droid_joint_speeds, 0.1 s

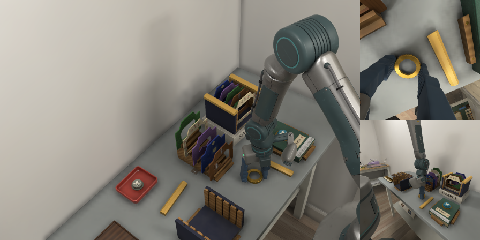R joints 7 48 120 -19 14 -138, 462 -72 12, -5 -8 -100, -50 -86 9, 56. Torso joints 252. Base. Camera -78 592 1159, 58 -38 -72, -61 -79 -8

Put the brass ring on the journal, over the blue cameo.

[0.00, -0.27, 0.08, 0.20, 0.18, -0.21, 0.49, 0.000, 0.000, 0.000, 0.00]
